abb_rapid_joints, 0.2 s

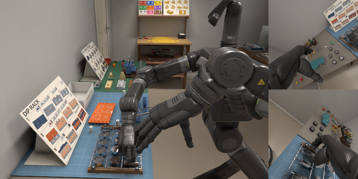R joints 73 2 -89 80 81 -51 -16, 398 183 60, 0 0 -100, 0 100 0, 28, tips 15 26 124, 23 68 125, 7 68 125, -10 40 66, -21 39 60. L joints 64 113 -34 116 106 -75 12, 305 473 370, 0 0 -100, -100 0 0, 96, tips 15 12 123, 21 -106 124, 4 -106 125, -13 -107 122, -28 -104 102. Torso joints 300. Base. Camera 365 869 687, 3 -91 -42, -100 -3 0
T_ROB_R: MoveAbsJ [73.5,2.2,-88.8,79.9,81.1,-51.1,-15.7], vmax, fine, tool0;
T_ROB_R: g_MoveTo 27.5;
T_ROB_R: Set_thumb [15.1,25.6,124.2];
T_ROB_R: Set_index [23.3,68.0,125.1];
T_ROB_R: Set_middle [6.5,68.2,124.9];
T_ROB_R: Set_ring [-9.6,40.2,66.3];
T_ROB_R: Set_little [-20.7,39.2,59.7];
T_ROB_L: MoveAbsJ [63.8,113.3,-34.0,116.0,106.2,-74.5,12.3], vmax, fine, tool0;
T_ROB_L: g_MoveTo 96.0;
T_ROB_L: Set_thumb [15.0,12.0,123.1];
T_ROB_L: Set_index [21.1,-105.6,124.2];
T_ROB_L: Set_middle [4.0,-106.2,125.3];
T_ROB_L: Set_ring [-12.6,-106.9,121.5];
T_ROB_L: Set_little [-28.2,-104.4,102.2];
Set_torso [300.3];
Set_base [0.0,0.0,0.0];

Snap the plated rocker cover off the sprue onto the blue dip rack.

T_ROB_R: MoveAbsJ [72.1,2.0,-89.4,78.9,80.4,-50.1,-16.6], vmax, fine, tool0;
T_ROB_R: g_MoveTo 27.8;
T_ROB_R: Set_thumb [15.2,25.4,124.3];
T_ROB_R: Set_index [23.3,68.2,125.1];
T_ROB_R: Set_middle [6.5,68.4,124.9];
T_ROB_R: Set_ring [-9.6,40.2,65.6];
T_ROB_R: Set_little [-20.4,39.2,59.7];
Set_base [0.0,-0.1,0.0];
